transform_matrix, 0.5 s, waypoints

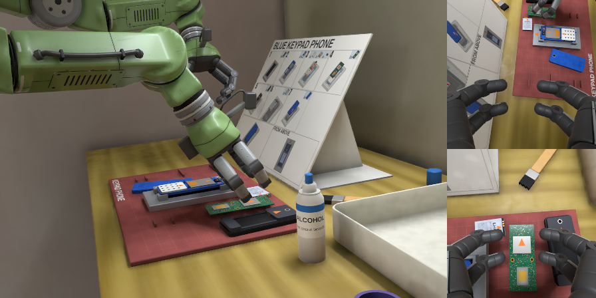R 564 -118 39, 49 -6 -87, -12 -99 0, 47, tips 18 -31 131, 18 31 131, -18 32 131, -18 -31 131. L 616 188 148, 0 -53 -85, -100 1 0, 38, tips 18 27 130, 18 -27 131, -18 -27 130, -18 27 130. Camera 275 -785 275, 34 91 -22, 93 -36 -8
right matrix: 0.862 -0.121 0.492 0.564 -0.104 -0.993 -0.061 -0.118 0.496 0.001 -0.869 0.039; gripper: 0.047; thumb: 0.018 -0.031 0.131; index: 0.018 0.031 0.131; middle: -0.018 0.032 0.131; ring: -0.018 -0.031 0.131
left matrix: -0.005 -1.000 -0.005 0.616 -0.849 0.007 -0.528 0.188 0.528 0.001 -0.849 0.148; gripper: 0.038; thumb: 0.018 0.027 0.130; index: 0.018 -0.027 0.131; middle: -0.018 -0.027 0.130; ring: -0.018 0.027 0.130

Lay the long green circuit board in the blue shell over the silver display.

right matrix: 0.861 -0.128 0.492 0.565 -0.110 -0.992 -0.064 -0.118 0.497 0.001 -0.868 0.023; ring: -0.018 -0.032 0.131
left matrix: -0.005 -1.000 -0.005 0.616 -0.849 0.007 -0.528 0.189 0.528 0.001 -0.849 0.148; index: 0.018 -0.027 0.130; middle: -0.018 -0.027 0.131; ring: -0.018 0.027 0.131
